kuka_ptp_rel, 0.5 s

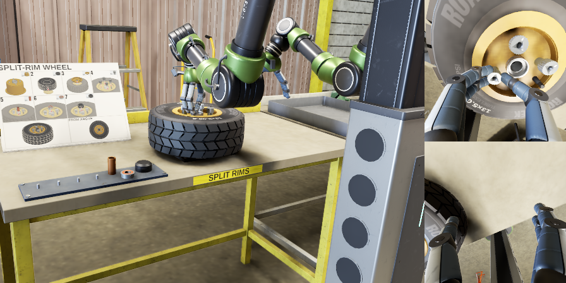R joints 3 13 104 34 -101 117, 555 -198 187, 1 -8 -100, -34 -94 7, 126, tips 0 -75 146, 12 74 147, -12 74 147. L joints -6 12 99 32 -87 129, 562 110 155, 0 0 -100, 46 -89 0, 13, tips 0 17 144, 12 -12 146, -12 -15 146. Torso joints 768. Base. Camera -568 777 436, 80 -53 -29, -54 -84 5

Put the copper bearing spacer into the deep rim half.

R: PTP_REL {A1 -0.02, A2 -0.06, A3 0.13, A4 -0.01, A5 -0.03, A6 0.04}
L: PTP_REL {A1 0.95, A2 2.86, A3 -3.83, A4 5.76, A5 -10.11, A6 -15.13}
L: GRIP(0.2)
L: SET_thumb({thumb_x 0.0, thumb_y -3.8, thumb_z -2.7})
L: SET_index({index_x 0.0, index_y 3.0, index_z -1.6})
L: SET_middle({middle_x 0.0, middle_y 3.7, middle_z -2.0})
